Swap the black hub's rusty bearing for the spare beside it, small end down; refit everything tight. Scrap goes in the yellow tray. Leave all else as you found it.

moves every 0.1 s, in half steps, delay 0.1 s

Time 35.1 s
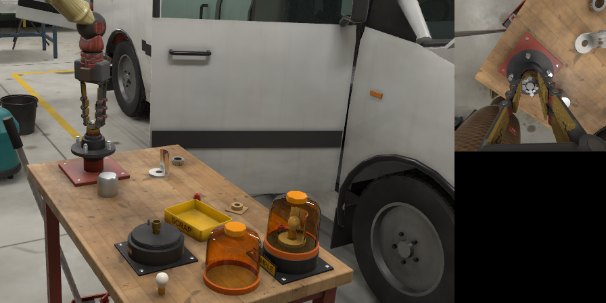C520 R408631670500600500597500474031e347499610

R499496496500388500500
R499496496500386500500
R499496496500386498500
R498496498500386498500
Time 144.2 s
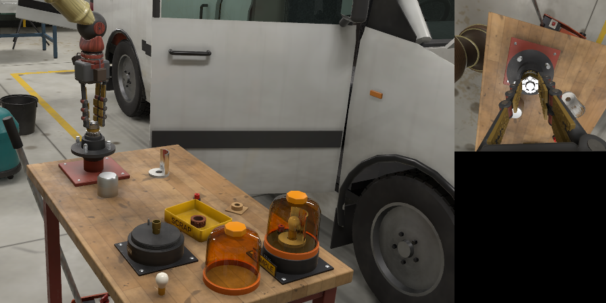C520 R408631670499600500574501567031e348498610

R501498494500606498500
R501498494500586498500
R499496494500560498500
R499496494500532498500
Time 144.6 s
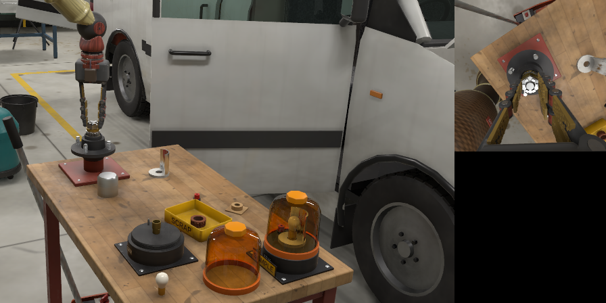C520 R408631670499600500600501500031e348498610

hold
R498496498500498500500
hold
R498496498500500500500
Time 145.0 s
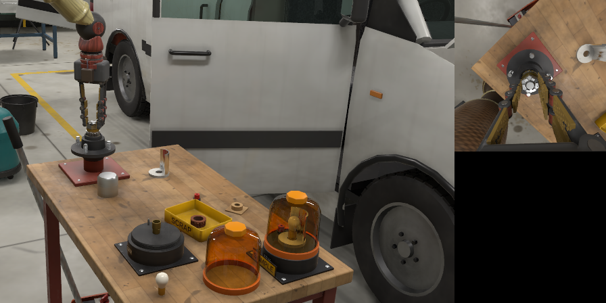C520 R408631670500600501599500489032e347498610

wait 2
R498496498500500500540
R498496498500498500540
R498496498500500500540
R498496498500500500540
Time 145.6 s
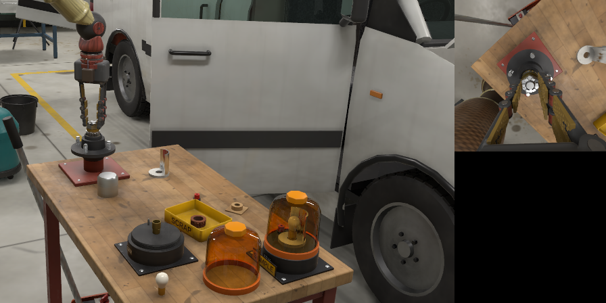C520 R408631670500600500600500491032e347498610

R498496498500500500540
R498496498500500500540
hold
hold
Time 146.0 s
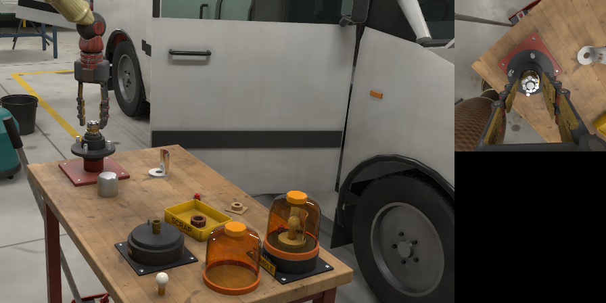C520 R408631670500600500600500492054e347498610

hold
hold
hold
R499476496
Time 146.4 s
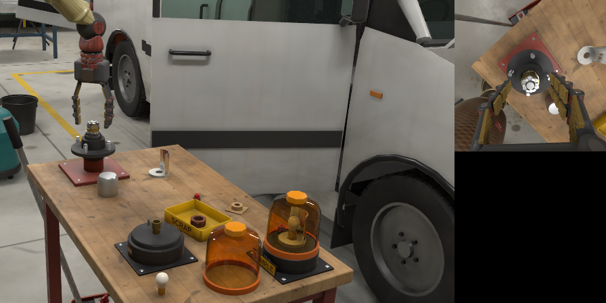C520 R408631670500600500600500491078e347498610

R499458496500502498500
R501452490503502496500
R503464480507504497500
R512486457513510494500
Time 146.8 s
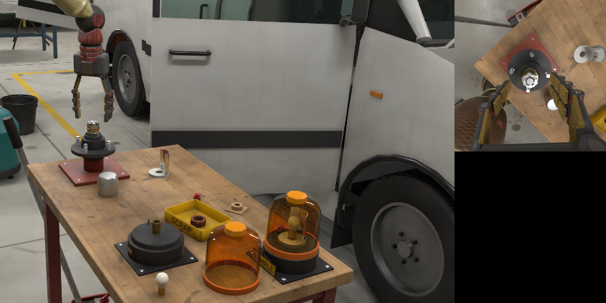C520 R408624669501600501600499491078e344496607

R521510438520516489500
R522524431526518486500
R520528434528518486500
R519530440530520486500
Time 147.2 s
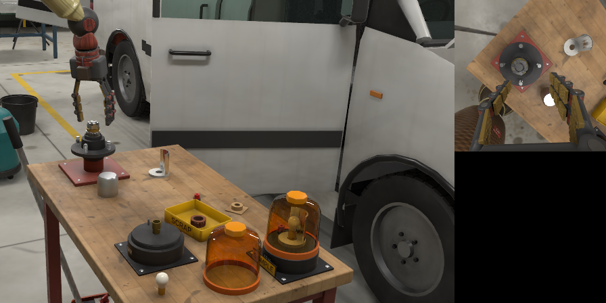C520 R412626658508599514598494480078e339493597

R518530446530520486500
R516532446530520486500
R516532444530520488500
R517534442530518490500
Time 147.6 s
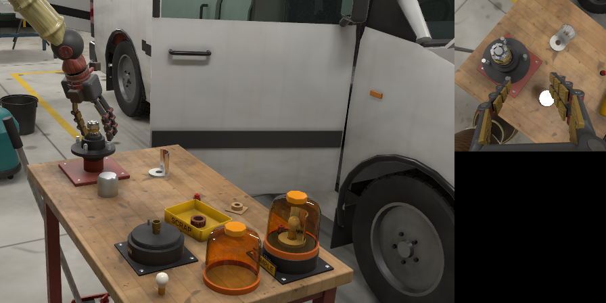C520 R416633647521592534593492465078e335495589

R519538442532518491500
R518544444534516491500
R518546446531516493500
R515544456525512494500
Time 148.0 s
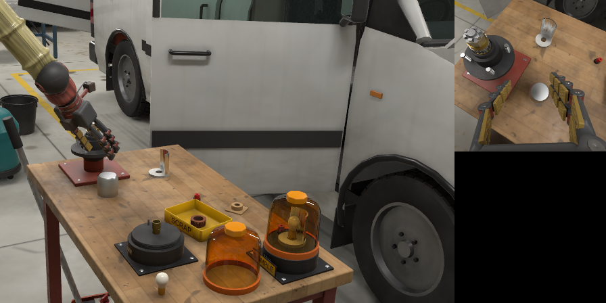C520 R420641635532580551587496452078e328510582

R511538467519508495500e515544494
R507520483e516520498
R501506494502502498500
hold
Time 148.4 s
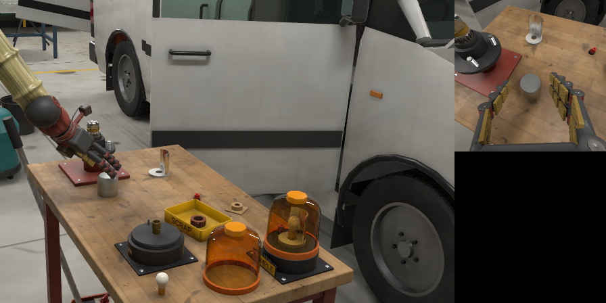C520 R423650628538571559584500446078e330520580

hold
hold
hold
hold
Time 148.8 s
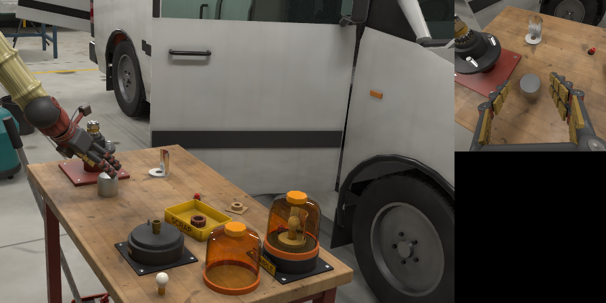C520 R423649628539571559584500446078e329521580

R500498500
R498498500
hold
hold
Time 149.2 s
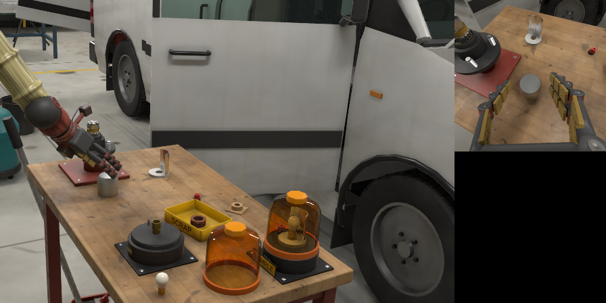C520 R423650628538571559584500446078e329521580

hold
R503512505e524504504
R506528511e542508506
R508536515e547514509
R508536515502500500500e547516509
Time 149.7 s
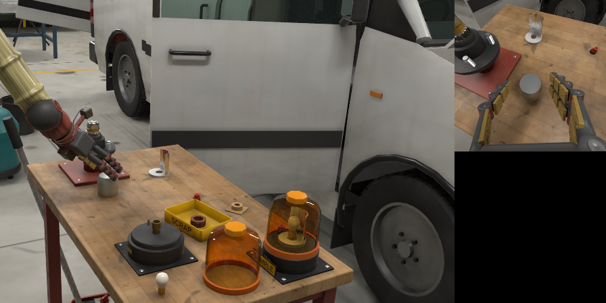C520 R424653630538571559584500446078e333521581

R508534515e547516511
R506534513e543518510
R504530511e537516510
R503522508e529512508
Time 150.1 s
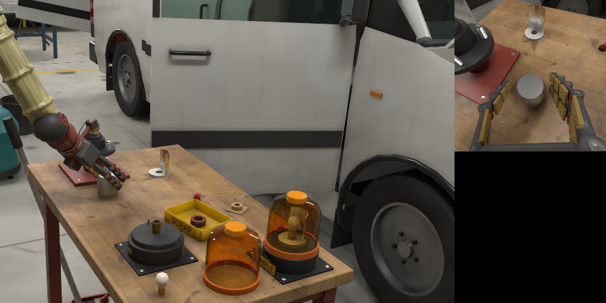C520 R426661633538571560584500446078e343524583

R501508504
R500500500
hold
R498498498500500500460
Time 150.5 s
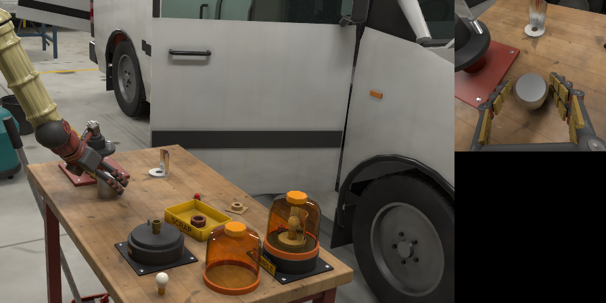C520 R427664635538571560584500446078e346526584

R500498498500500500460
R500498498500500500460
hold
hold
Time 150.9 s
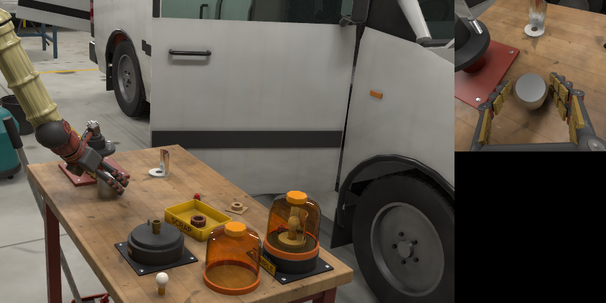C520 R427664635538571559584500446078e346526584

R498496498500500500460
R498498498500500500463
hold
hold
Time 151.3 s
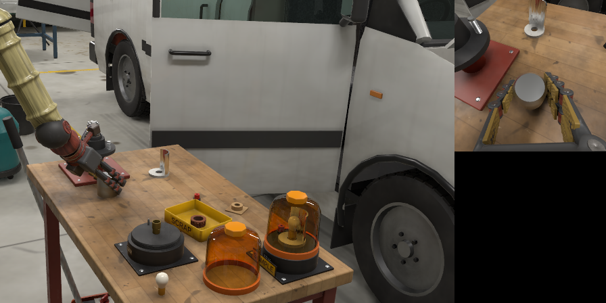C520 R427664635538571559584500446056e346526584

hold
hold
hold
R498480498
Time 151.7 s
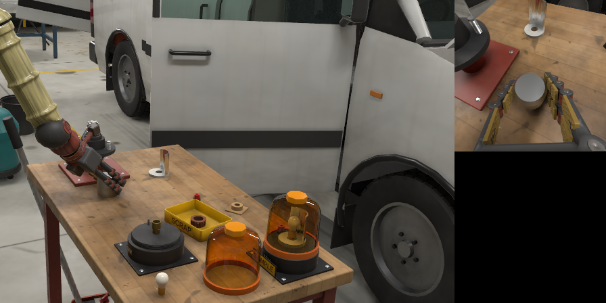C520 R427664635538571559584500446055e346526584

R498460500
R498434502500496500500
R495420505500492500500
R492408515500490500500
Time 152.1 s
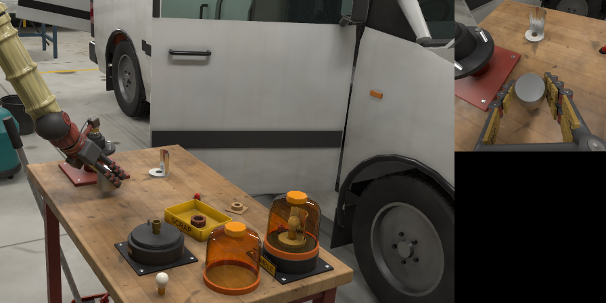C520 R427657635538571560584500446055e343521584

R486404526500486502500
R480404538500484502500
R475410547500484500500
R469420558502484500500
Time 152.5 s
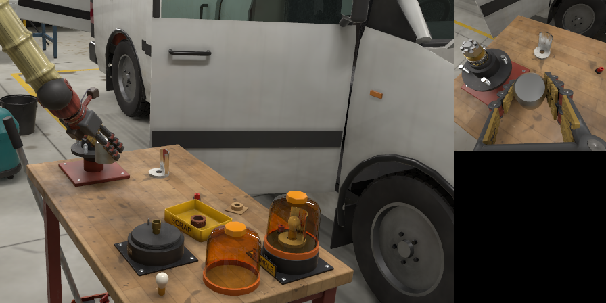C520 R424638640532572562589500454055e336508583

R464428565502482500500
R463436573502482500500
R460446577502484500500
R461460575502486500500
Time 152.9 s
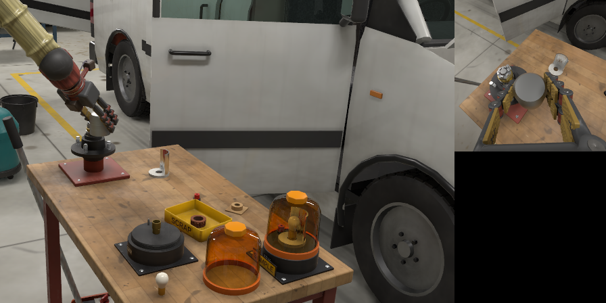C520 R417624654525571565593499464055e329501584

R461474569502488500500
R472492552504492501500
R481504536
R490506515502498500500
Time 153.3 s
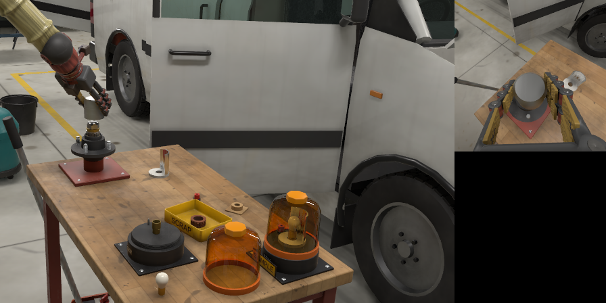C520 R410619669520571567596500472055e328499585

R495498503
hold
hold
hold
hold
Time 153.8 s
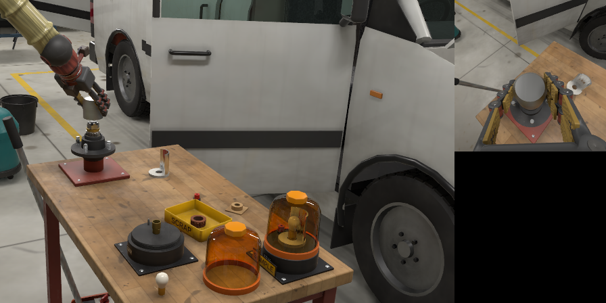C520 R409620671519571568596500473055e328499586

R498508500498498502500
R495518503496498501500
R497526506494500501500
R499528504492500501500
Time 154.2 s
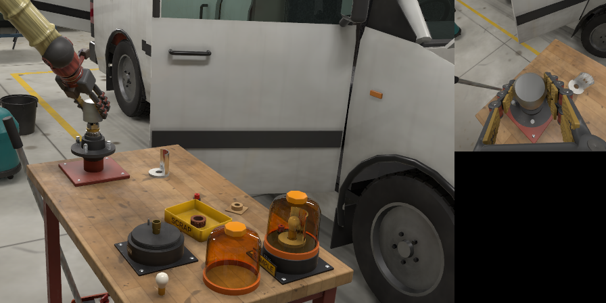C520 R409623672518572567596500474055e330500587

R500530502492500503500
R500530502490500502500
R500528500492500503500
R498524500494500501500
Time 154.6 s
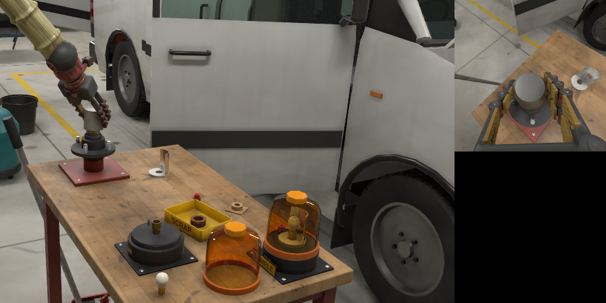C520 R409630673517577561596500474055e335501591

R498518498
R498508498498500500500
R497502493
R497500492
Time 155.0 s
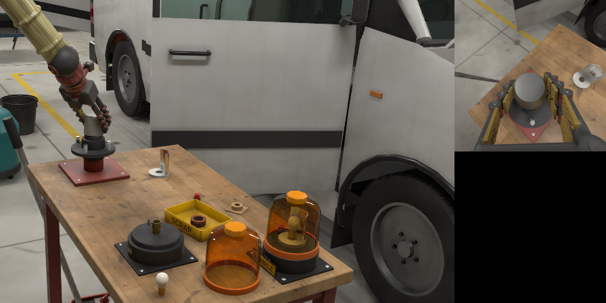C520 R409634673516579559596500474055e338502593

R496500489
R496500489504500501500
R496500489510500498500
R495500491514500498500
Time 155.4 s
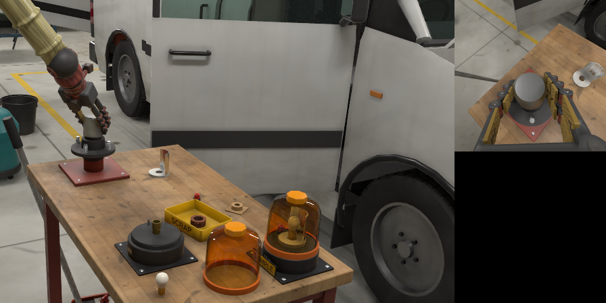C520 R409634672517578561597500474055e337502593

R496500497
R499500504
R499502508494500501500
R499502508492500501500
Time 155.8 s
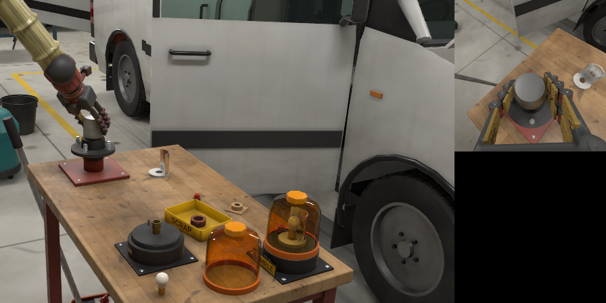C520 R409635672517575564596500473055e336505591

R498500502
R497500495504500501500
R497500493510500499500
R497500493510500498500
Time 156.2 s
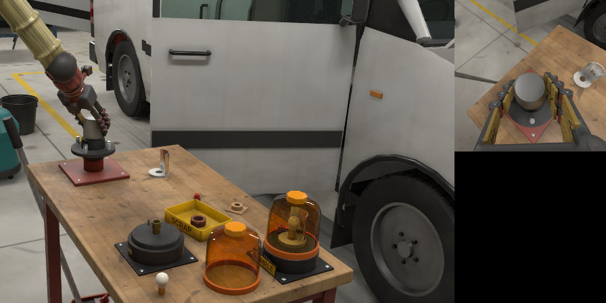C520 R409635672517576563596500474055e337504592

R497500495510500498500
R498500498508500497500
hold
hold
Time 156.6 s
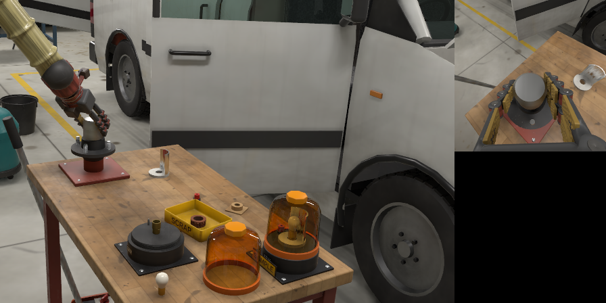C520 R409636672519571568596500474055e335508590

hold
R498502498
R498504498
R498508498
R498512498
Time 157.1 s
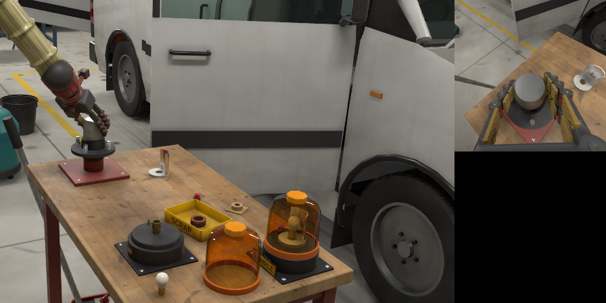C520 R409636672519571568596500474055e335508590

R498516498
R498518498
hold
hold
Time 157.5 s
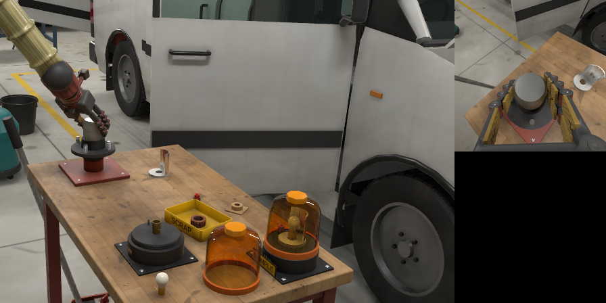C520 R409636671519571568596500474055e336508590

R496510499
R496504499
R498498500
R498494500
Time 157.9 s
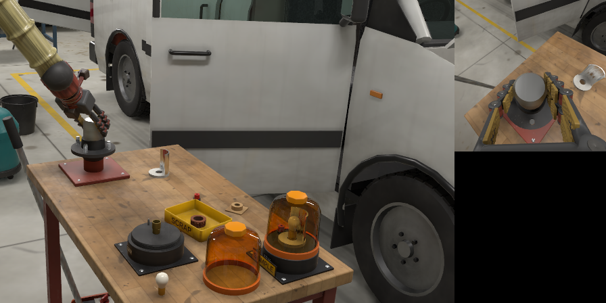C520 R409636671519571568596500474055e335508590

hold
R498494500500500502533
R498496498
hold
